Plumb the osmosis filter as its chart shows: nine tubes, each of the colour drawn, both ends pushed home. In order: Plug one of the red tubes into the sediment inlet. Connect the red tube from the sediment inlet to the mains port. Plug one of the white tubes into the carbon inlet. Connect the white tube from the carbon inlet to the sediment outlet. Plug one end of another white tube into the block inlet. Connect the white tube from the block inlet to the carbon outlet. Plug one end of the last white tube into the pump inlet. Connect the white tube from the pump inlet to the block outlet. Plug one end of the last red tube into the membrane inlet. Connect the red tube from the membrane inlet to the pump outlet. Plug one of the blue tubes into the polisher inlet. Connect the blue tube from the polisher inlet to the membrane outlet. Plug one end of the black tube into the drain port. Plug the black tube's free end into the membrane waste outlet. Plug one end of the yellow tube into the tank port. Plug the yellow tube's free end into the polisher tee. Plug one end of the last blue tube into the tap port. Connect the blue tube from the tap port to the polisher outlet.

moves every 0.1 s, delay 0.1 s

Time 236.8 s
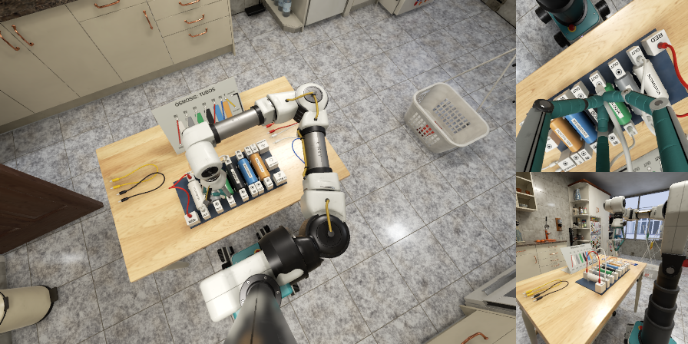C569 R463716312500600500421500561000t500497699i509502700m495504700e536648360

R492543500
R490542500
R486538500
R484533501
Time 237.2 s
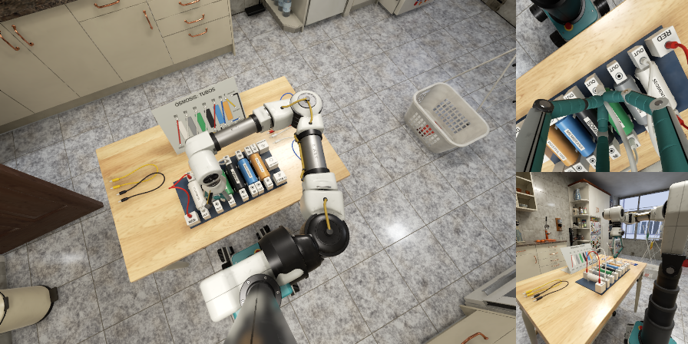C569 R460730312500600499421500561000t500497699i509502700m495504700e534656360

R483527500
R484522500
R488516500
R491510500
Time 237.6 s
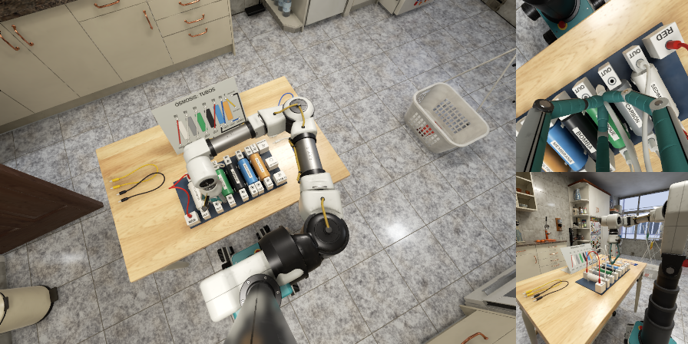C569 R455741313500600499421500561000t500497699i509502700m495504700e529663359

R495505499
R497502499
hold
hold
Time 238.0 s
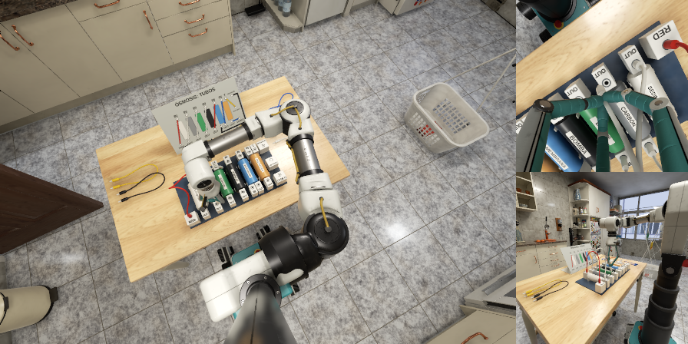C569 R453743313500600500421500561000t500497699i509502700m495504700e528664359

hold
R495503498
R491507498
R490510498
R492511499
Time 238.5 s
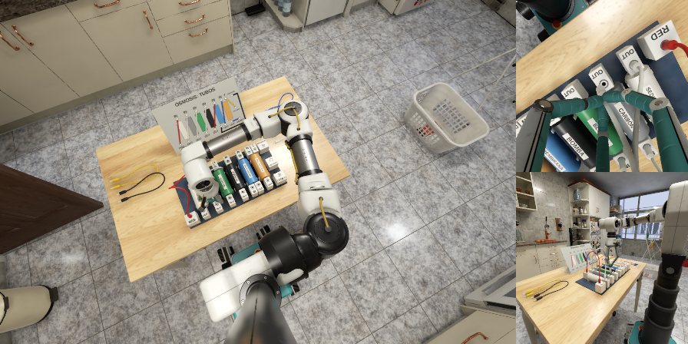C569 R451745313500600500421500561000t500497699i509502700m495504700e527664359

R495510500
R498510501
R501507499
R504505497
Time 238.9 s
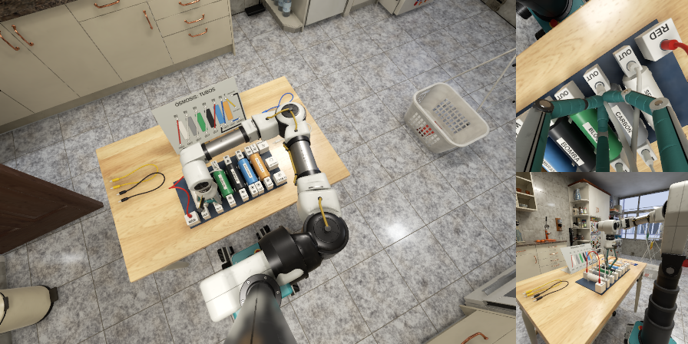C569 R450749313500600500421500561000t500497699i509502700m495504700e526666358

R505502495
R506501494
hold
R503500497500500500500
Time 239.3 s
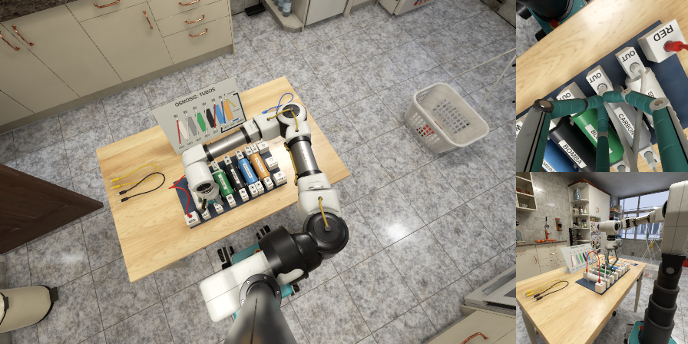C569 R452749312500600500421500561000t500497699i509502700m495504700e527667358

hold
hold
hold
R498501498t500515493i477490490m522486489
R496501498t500512495i481492492m518488492
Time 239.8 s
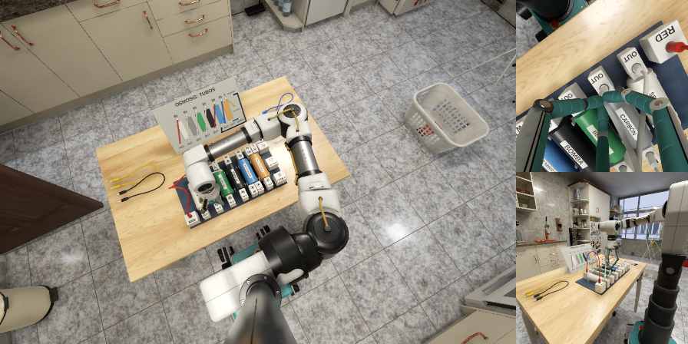C569 R452749312499600500421500561000t500497699i509502700m495504700e527667358

Rt500510496i484494494m516490493
R497502499t500509497i486495495m514491494
R499503499t500508498i487496496m512492496
R500504499t500507498i488497496m511492496
